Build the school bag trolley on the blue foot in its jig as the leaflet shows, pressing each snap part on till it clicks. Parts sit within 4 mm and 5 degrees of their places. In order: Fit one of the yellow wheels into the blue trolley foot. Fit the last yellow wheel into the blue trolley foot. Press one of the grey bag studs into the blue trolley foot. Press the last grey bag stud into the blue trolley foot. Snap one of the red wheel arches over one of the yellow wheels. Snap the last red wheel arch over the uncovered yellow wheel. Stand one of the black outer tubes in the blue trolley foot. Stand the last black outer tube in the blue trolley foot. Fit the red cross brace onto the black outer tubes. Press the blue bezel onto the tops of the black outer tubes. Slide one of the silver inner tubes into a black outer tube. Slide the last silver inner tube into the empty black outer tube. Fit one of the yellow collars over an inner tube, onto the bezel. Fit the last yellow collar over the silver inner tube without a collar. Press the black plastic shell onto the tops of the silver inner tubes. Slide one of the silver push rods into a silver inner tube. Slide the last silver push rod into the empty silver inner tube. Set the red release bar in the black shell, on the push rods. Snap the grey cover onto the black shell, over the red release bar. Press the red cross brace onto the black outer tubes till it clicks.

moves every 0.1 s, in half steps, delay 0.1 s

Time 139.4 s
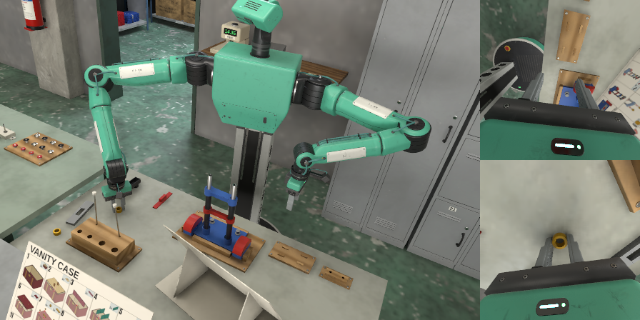C533 R398786564500600500415500447027e372664623 L570730528499600501454500411060e660648533

hold
R504464499
R509428493e493466519
R522412483
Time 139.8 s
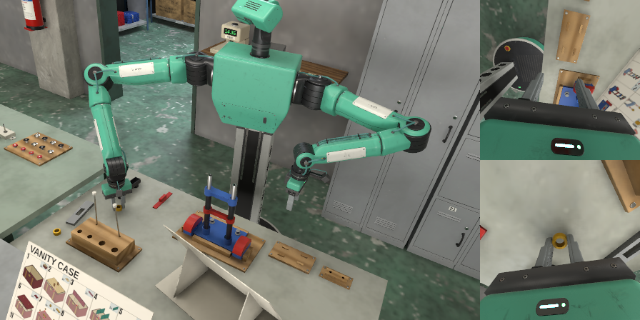C533 R398781563500600500415500447027e371663625 L570730528499600501454500411060e660648533

R535412473
R545416463
R555422458
R563426457
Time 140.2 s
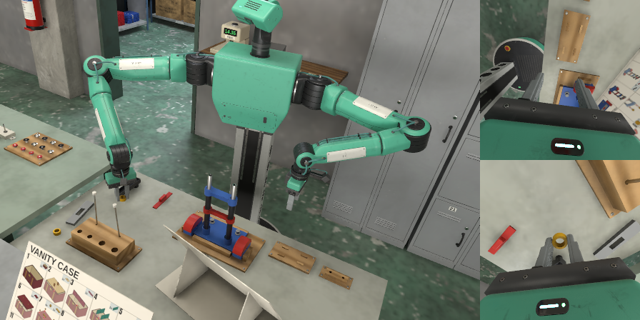C533 R406762557499600500415499447027e370656626 L570730528499600501454500411060e660648533

R567430458
R571432458e509480446
R571436460e514478438
R573438460e515480435 Le498506502
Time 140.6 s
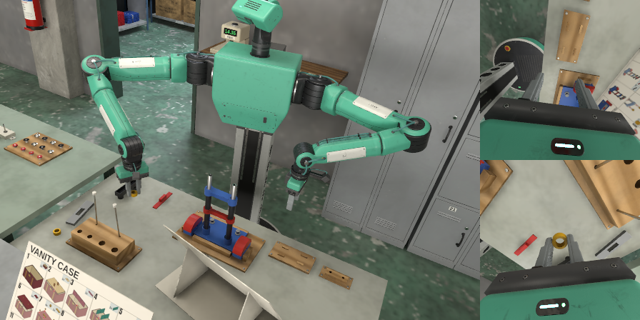C533 R421747547499600500415499447027e372653617 L570730528499600501454500411060e660648533

R575442461e519486435
R578440463500500498500e521484432
R580440465e527478432
R580442469e533480429
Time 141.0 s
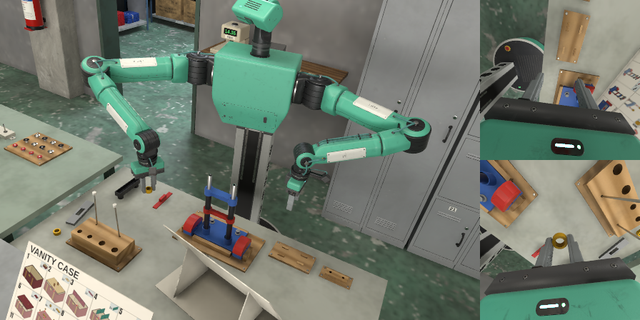C533 R437734538500600500415500447027e376648604 L570730528499600501454501411060e660649533

R580442469e537480428
R583442470e540476428
R583442472
R583446474
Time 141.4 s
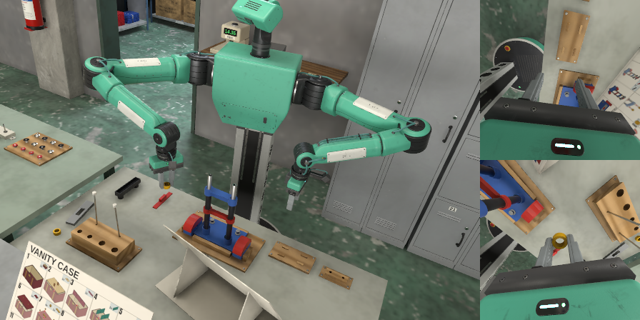C533 R456722531500600500415500447027e383643588 L570730528499600501454500411060e660649533

R584448476
R586446478
R588446480e560470437
R588448482
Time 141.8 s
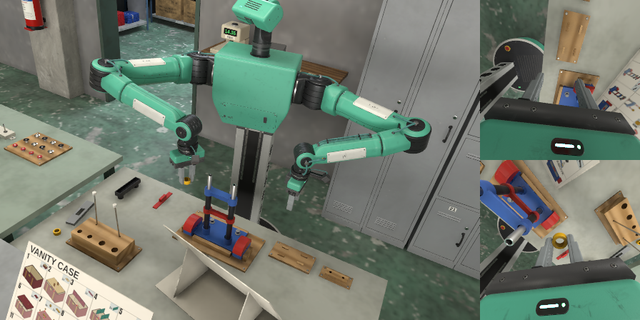C533 R474710526500600500415500447027e394638574 L570730528499600501454500411060e660649533

R591448483
R591452487
R591452489
R592458493
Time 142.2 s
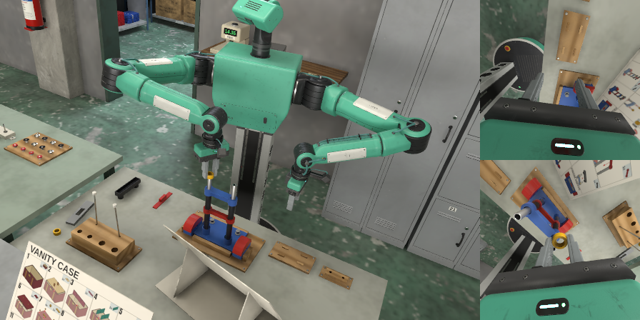C533 R494699522499600500415500447027e408632561 L570730528499600501454500411060e660649533

R591466498e575478457
R577482501
R555498504
R527502504
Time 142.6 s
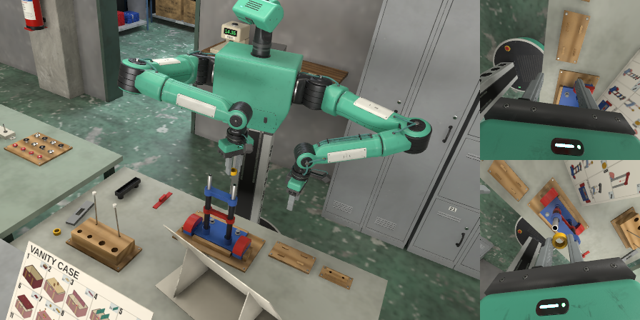C533 R513694521499600500415499447027e424627552 L571730528499600501454500411060e660649533

R506500503
hold
hold
R497522505
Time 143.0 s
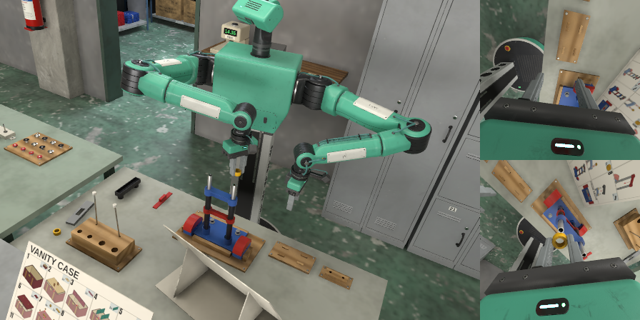C533 R515694521500600500415500447027e427627550 L570730528499600501454500411060e660649533

R497546505
R494550503
R494542503
R496532503
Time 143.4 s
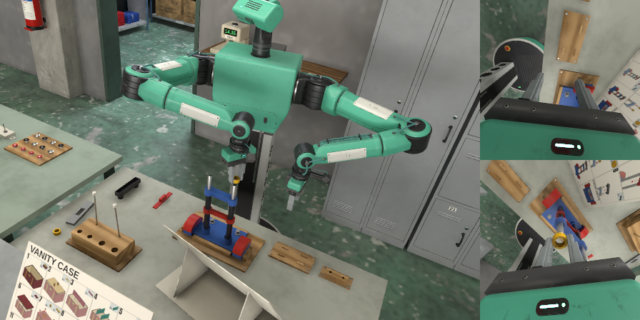C533 R514704521500600500415500447027e427632549 L570730528499600501454500411060e660649533

R499522504
R499510504
hold
hold
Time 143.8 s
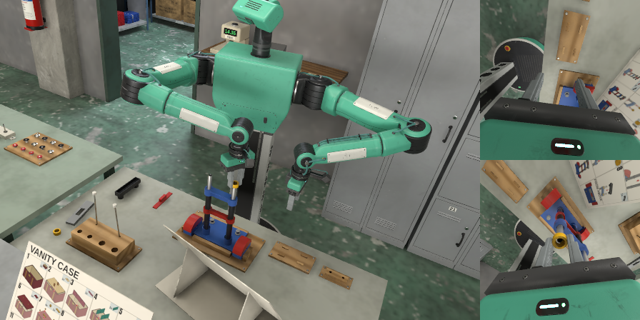C533 R514708522500600500415500447027e427635549 L570730528499600501454500411060e660649533

R498498502
hold
R498510502
R498530502
R498546502
R498550500
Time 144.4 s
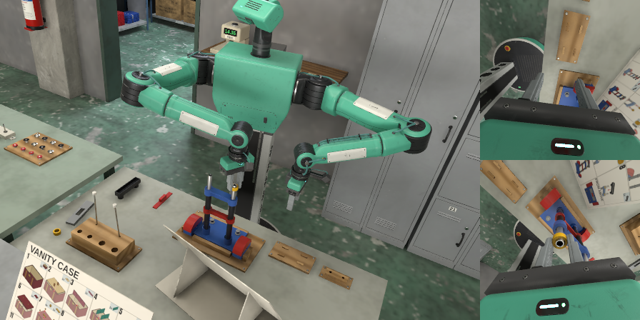C533 R514712521500600500415500447027e427637549 L570730528499600501454500411060e660649533

R498544502
R499532504
R498518502
hold
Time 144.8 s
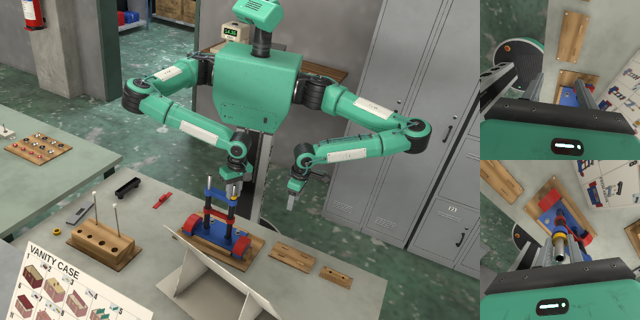C533 R514721521500600500415500447027e428642548 L570730528499600501454500411060e660649533

hold
hold
R498500502500500500513
hold
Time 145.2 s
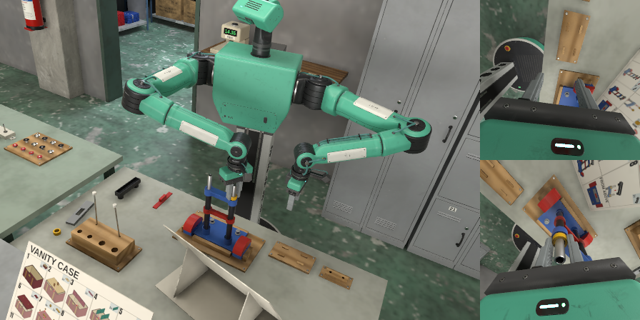C533 R514721521500600500415500447027e428643548 L570730528499600501454500411060e660649533

hold
hold
R499492504
R499464504e500476502
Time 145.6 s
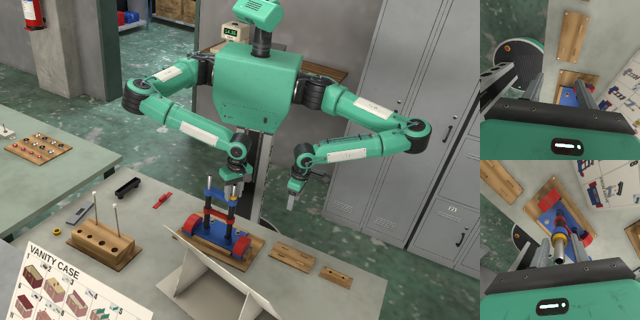C533 R514722521500600500415500447040e428643548 L570730528499600501454500411060e660649533

R496434503
R493418507
R484418516500500500510
R454444535
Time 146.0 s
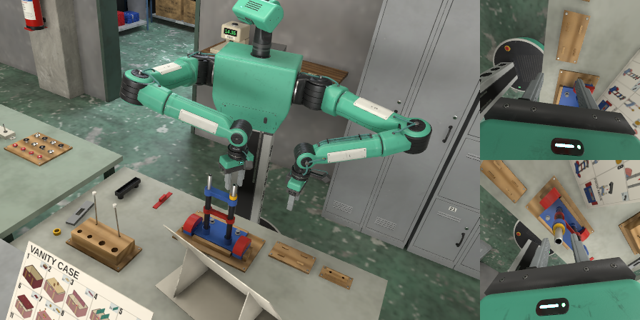C533 R513710522500600500415500447040e426635549 L570730528499600501454500411060e660649533

R425474553
R411498557
R406512553e415502560
R406520547
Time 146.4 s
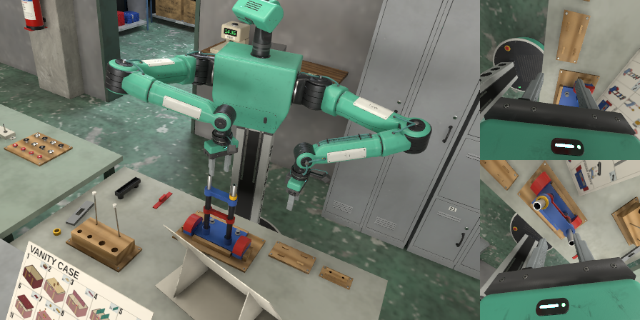C533 R497703532500600500415500447050e412631558 L570730528499600501454500411060e660649533

R407524543
R404530538
R404532534
R403534532e435520582
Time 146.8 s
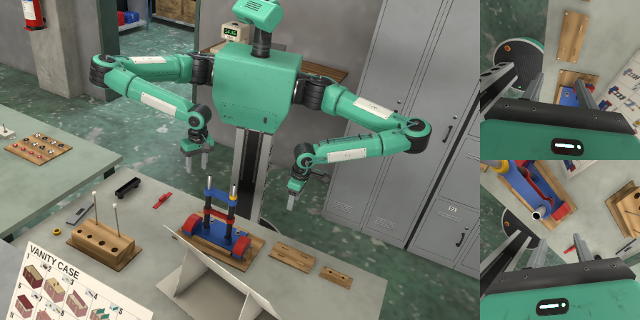C533 R476709541500600500415500447050e394634574 L570730528499600501454500411060e660649533

R403536528e441518585
R402536524e447520586
R402536520e455524585
R403538517e463524582
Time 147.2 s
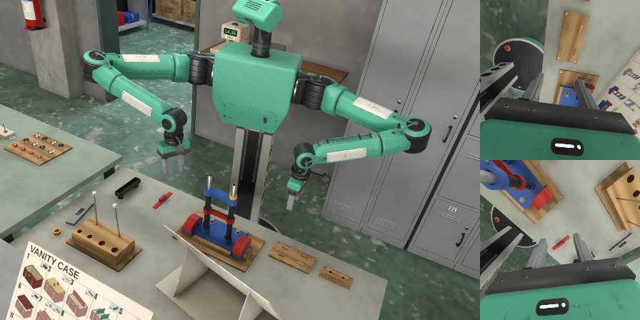C533 R455717546500600500415500447050e381639594 L570730528499600501454500411060e660649533

R403540513e469522579
R402538509e474516574
R404540507
R406542503
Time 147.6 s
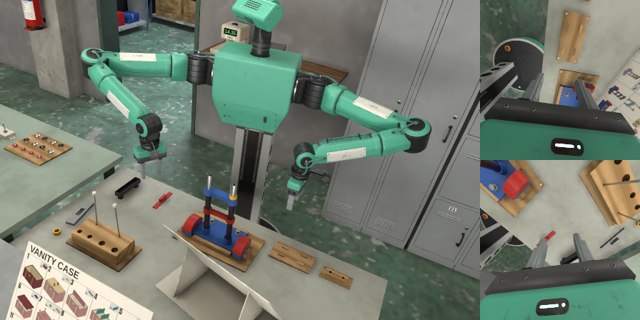C533 R436725548500600500415500447050e373644612 L570730528499600501454500411060e660648533

R405542501
R405540497
R407540497
R406542493
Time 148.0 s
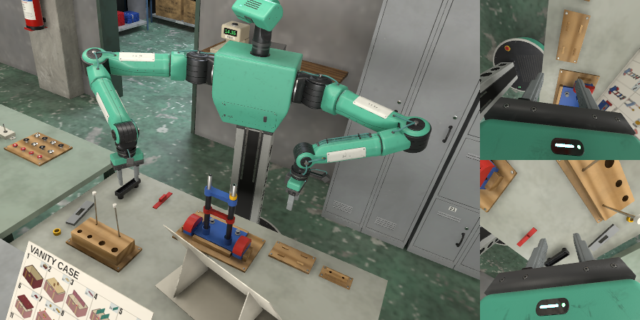C533 R412736548500600500415500447050e371647624 L570730528499600501454500411060e660648533

R406542489
R407540485e499506496
R407542483e502506486
R410540478e503510479
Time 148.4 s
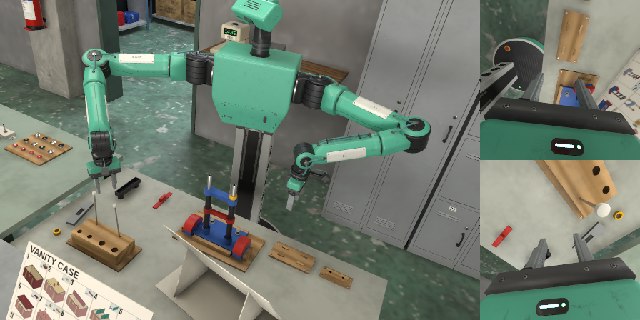C533 R391746545500600500415500447050e370650627 L570730528499600501454500411060e660649533

R410542476
R411544472
R413542468
R414544465
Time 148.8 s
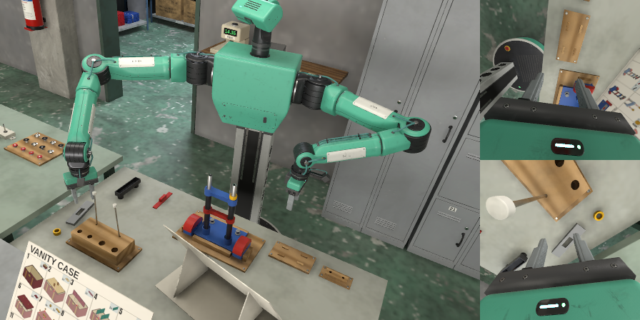C533 R371755539500600501415500447050e371653621 L570730528499600501454500411060e660649533

R418546461
R424550458498498502500
R431554457
R453554468
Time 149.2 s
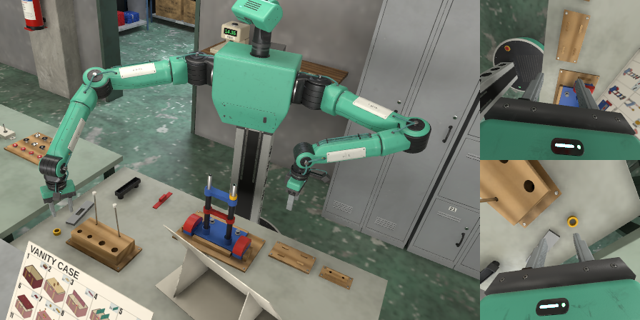C533 R353767530500600500416500446050e375661608 L570730528499600501454500411060e660649533

R475548479
R491526491
R500506498
hold
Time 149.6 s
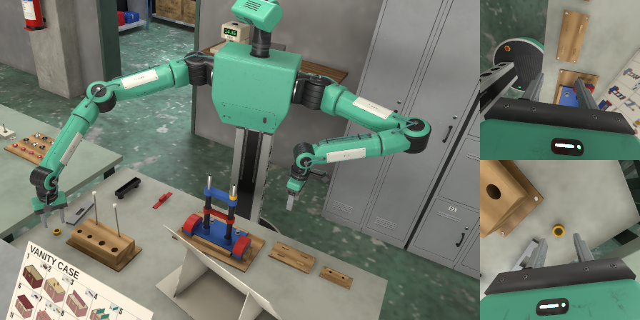C533 R347775526500600500416500446050e381671598 L570730528499600501454500411060e660649533

hold
hold
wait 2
R504496499
hold
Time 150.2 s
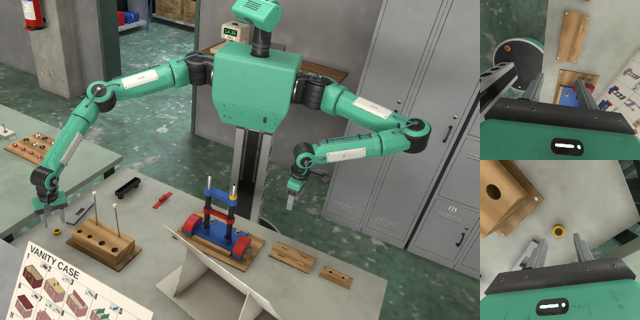C533 R347775526499600500416499446050e381671598 L570730528499600501454500411060e660649533

hold
hold
R505524503
R506550503500502500500
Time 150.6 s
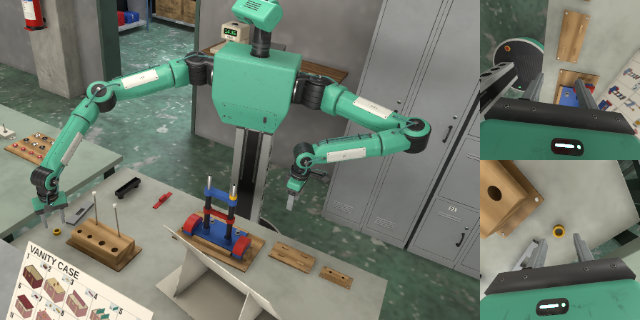C533 R348776525499600500416499446050e381670598 L570730528499600501454500411060e660649533

R506550501
R502536502
R502518502
hold
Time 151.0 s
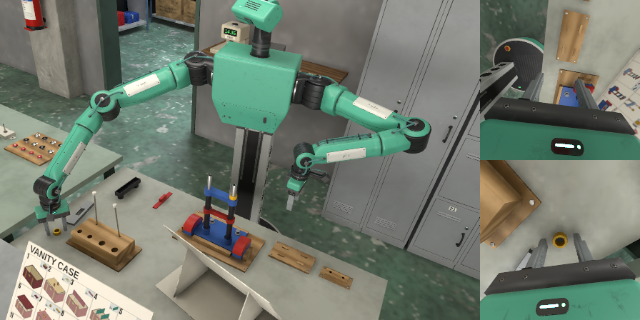C533 R348786526500600500415500447050e385678594 L570730528499600501454500411060e660649533

hold
R502496502500500500460
R502498502500500500460
R502498502500500500460
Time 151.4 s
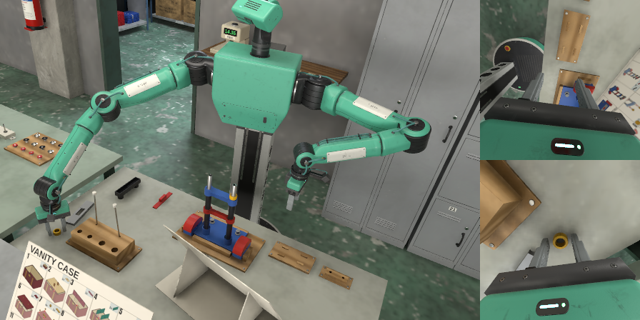C533 R348786526500600500415500447030e385679594 L570730528499600501454500411060e660649533

hold
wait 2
R506462503500504500500
R513428506500508500500e469436526
R528410514500510500500
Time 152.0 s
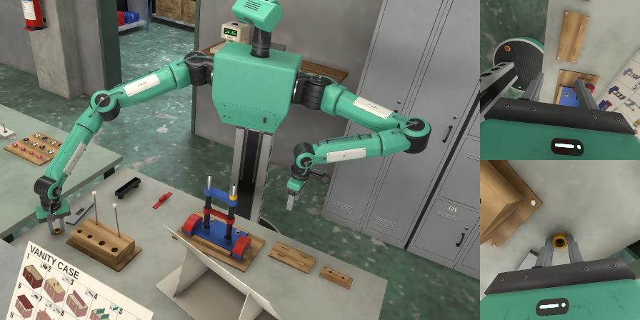C533 R349784525500600500415500448026e383676596 L570730528499600501454500411060e660649533

R547410522500512500500
R562416526500514500500
R572426524500514498500
R580430523502514498500
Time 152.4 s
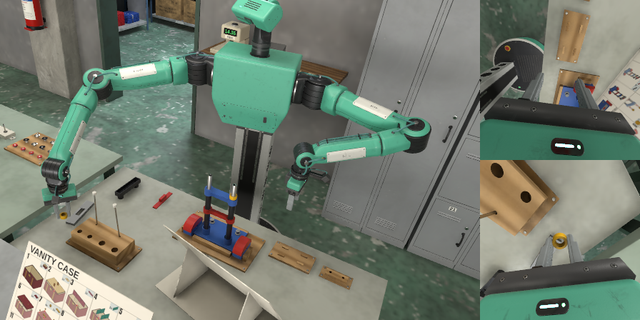C533 R358765529499600499410499455026e375660607 L570730528499600501454500411060e660649533

R586434522502514498500
R590438522502514500500
R588442522500512500500
R590444520500512500500
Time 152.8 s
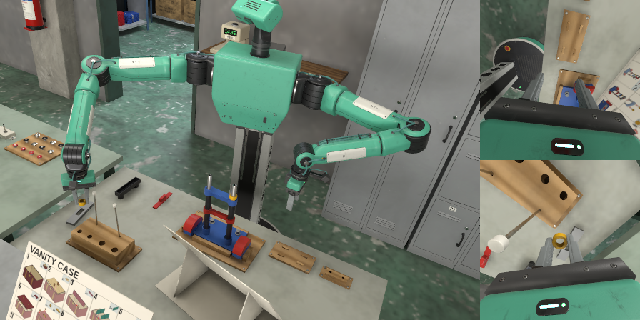C533 R376751534499600500406499465026e372652617 L570730528499600501454500411060e660649533

R591446518502514498500e499478504 Le497500496
R593448513502514498500
R597448513500514500500
R594450511500514500500
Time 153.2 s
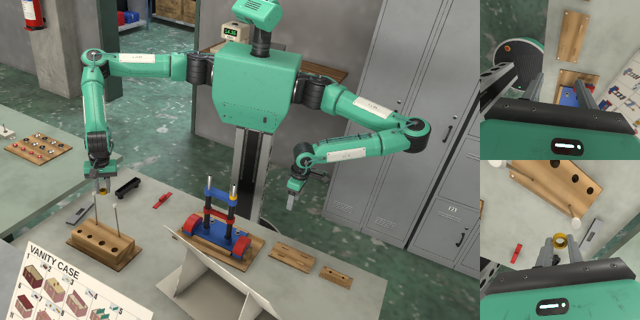C533 R396739538500600500403500475026e371647620 L570730528499600501454500411060e660649533

R594448511502514500500
R594450507502512500500e507480467
R596452505500512498500e511478460
R596452505500514498500e515480451
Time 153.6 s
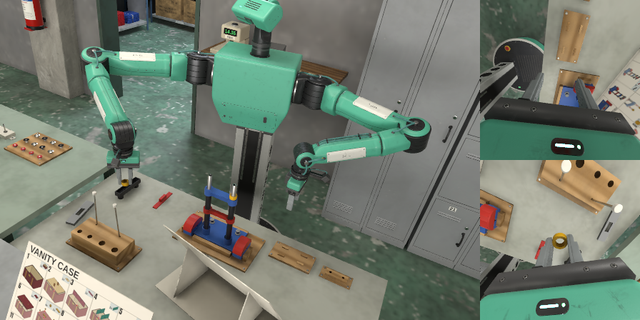C533 R416728540499600500401499485026e372644616 L570730528499600501454500411060e660649533

R596452505500514500500e517480447
R597452503500512500500e522478440
R597454501500512500500e525478436
R597454499500514500500e533474429
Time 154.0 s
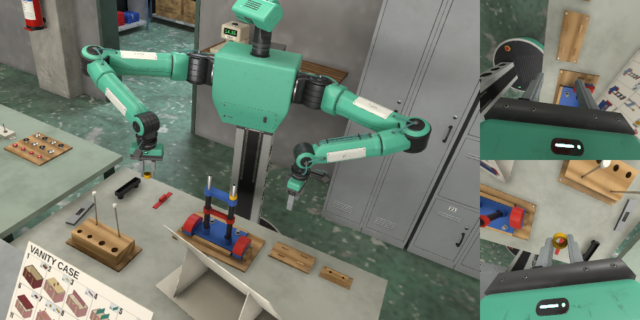C533 R437718540499600499400499495026e375639606 L570730528499600501454500411060e660649533

R596454497500514498500
R594456495502512498500
R596456493500512500500
R595456489500514500500e556468424
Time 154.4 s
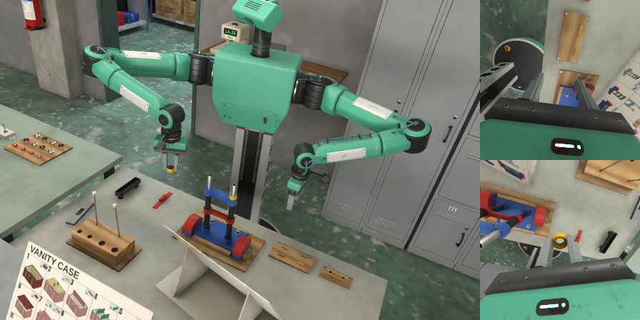C533 R459708539499600500400499505026e383633590 L570730528499600501454500411060e660649533

R597458487500514498500e564466424
R597458485500514498500
R595460483500512500500
R578468483500510500500
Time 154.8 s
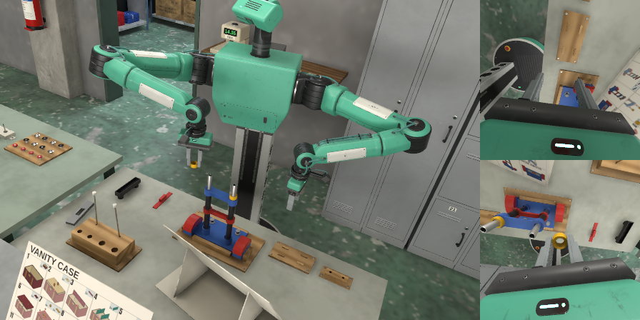C533 R480699536499600500401499516026e397626574 L570730528499600501454500411060e660649533

R559478486500508498500
R529488494
hold
hold
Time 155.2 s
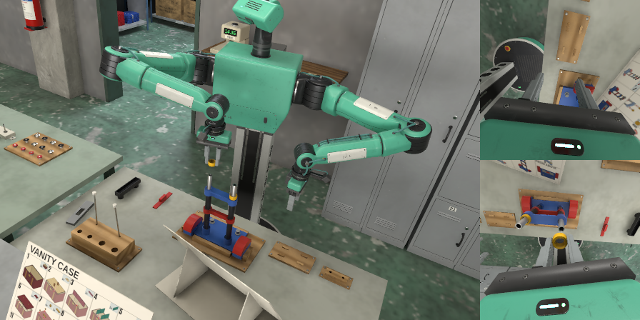C533 R493694533499600500402499522026e407623565 L570730528499600501454500411060e660649533

hold
hold
hold
hold
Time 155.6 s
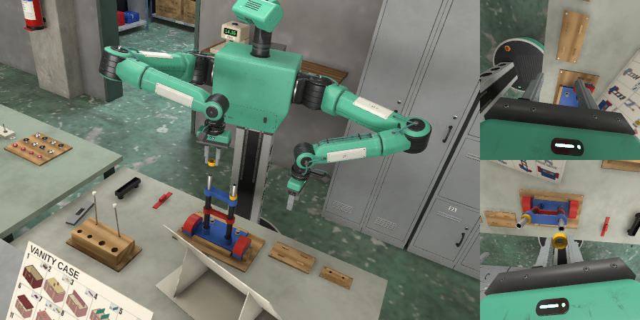C533 R493694533500600500402500522026e407623565 L570730528499600501454500411060e660649533

R496500503
hold
R499500504
hold
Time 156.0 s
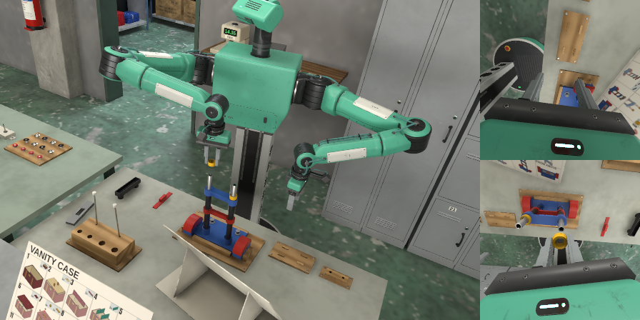C533 R493695533500600500402500522026e407623565 L570730528499600501454500411060e660649533

hold
R498522502
R496546503
R494550503
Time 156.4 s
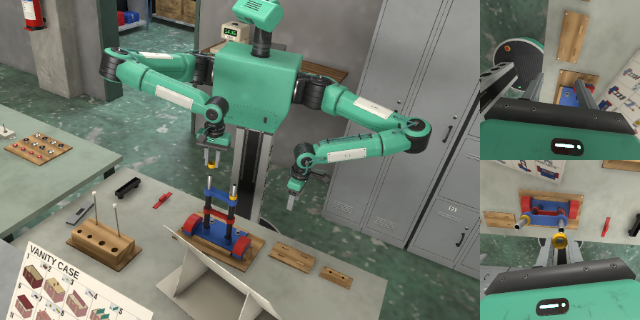C533 R493697533500600500402500522026e407624564 L570730528499600501454500411060e660649533

R494542503
R496532503e501512496
R499522504
hold
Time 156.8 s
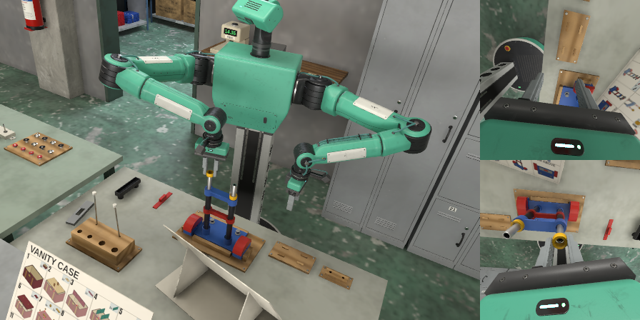C533 R492707533500600500402500522026e407629563 L570730528499600501454500411060e660649533

R498502502
hold
hold
R501520504
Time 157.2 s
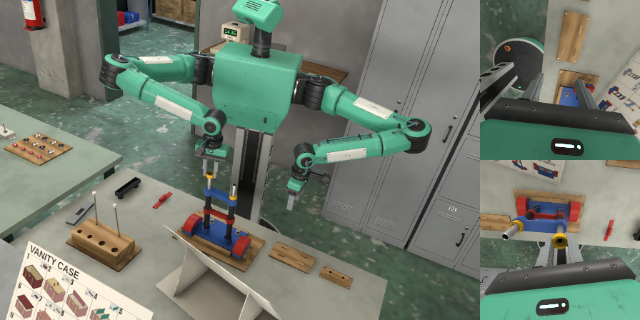C533 R492708533500600500402500522026e407629563 L570730528499600501454500411060e660649533

R501540504
R500550502
R498548502
R498538502
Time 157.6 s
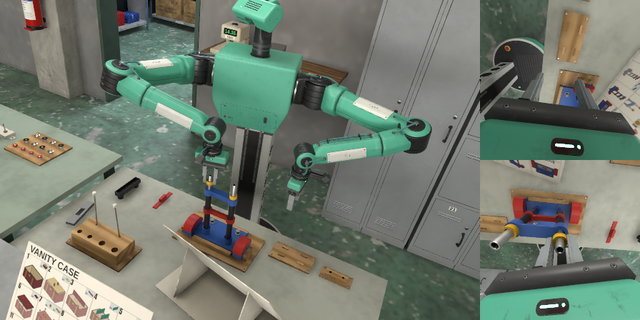C533 R492717533500600500402500522026e408634561 L570730528499600501454500411060e660649533

R501526504498500500500
R501512504
hold
hold
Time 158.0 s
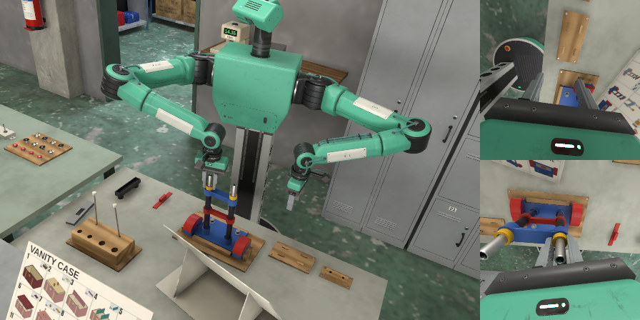C533 R492721533500600499402500522026e408637560 L570730528499600501454500411060e660649533

hold
R498500502500500500514
R498494502
R498466502
R499436504
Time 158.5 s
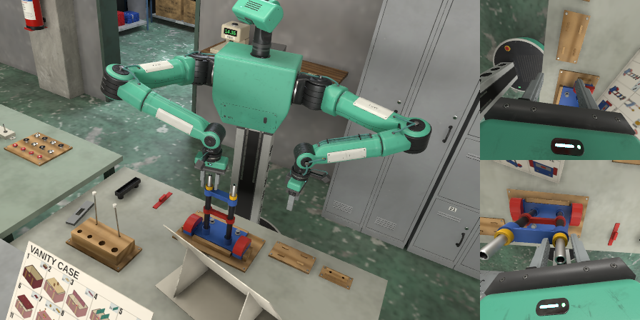C533 R492720533500600500402500522040e408637560 L570730528499600501454500411060e660649533

R497418506500502500500e494452515
R488418512500502500512e487452522
R460448530500504500500e459472542
R430490550500506500500e436496561
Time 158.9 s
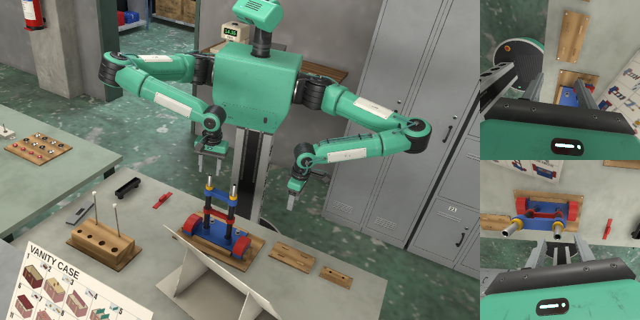C533 R490704535499600499403500523052e406628564 L570730528499600501454500411060e660649533

R417520556500506500500
R419538556500506500500
R425550555502506500500
R427554555502506502500
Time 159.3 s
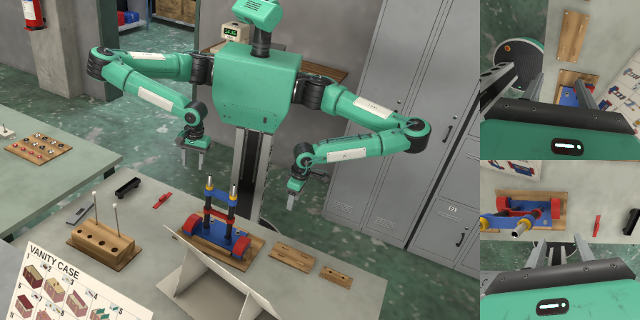C533 R473709546500600499404500527052e392630579 L570730528499600501454500411060e660649533

R429556552500504502500e448530574
R429558552500504500500e452530579
R430558550500506500500
R430560550500506502500
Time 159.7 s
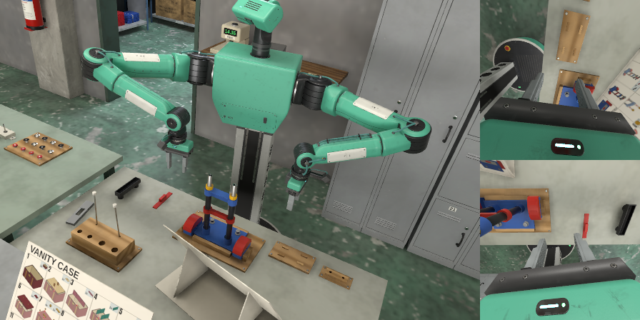C533 R457722557500600500405500531052e380637596 L570730528499600501454500411060e660649533

R430560550500506502500
R430560550500506500500
R432560550500506500500
R432560550500506502500
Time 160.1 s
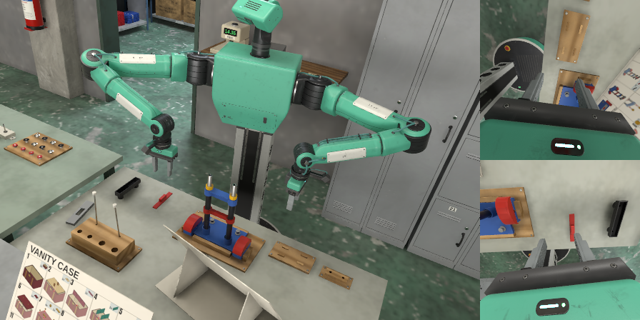C533 R442736568500600500406500535052e372646616 L570730528499600501454500411060e660649533

R432560550500506502500
R432560550498506500500e495528594
R430560550498506500500e499526593
R430558552500506502500
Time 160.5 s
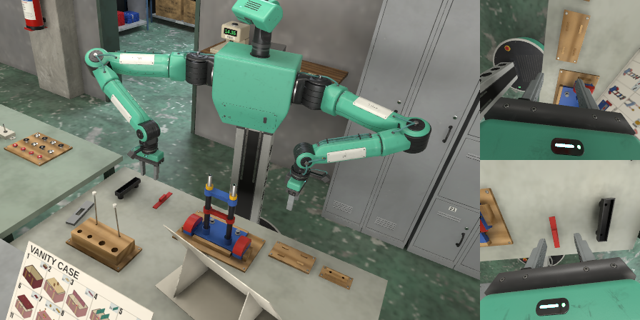C533 R427749578500600500408500540052e369652636 L570730528499600501454500411060e660649533

R430556550500506502500
R430556550500506500500
R430554550500506500500
R430550550498506502500
